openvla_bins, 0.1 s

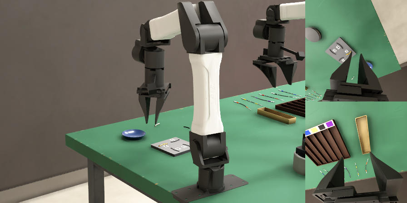R 462 -66 1810, -1 96 28, -85 14 -51, 75. L -4 52 1448, -1 96 28, -98 -6 18, 23. Camera 550, 1 -96 -27

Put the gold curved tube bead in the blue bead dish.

128 128 128 128 128 128 255 132 133 136 128 141 132 78
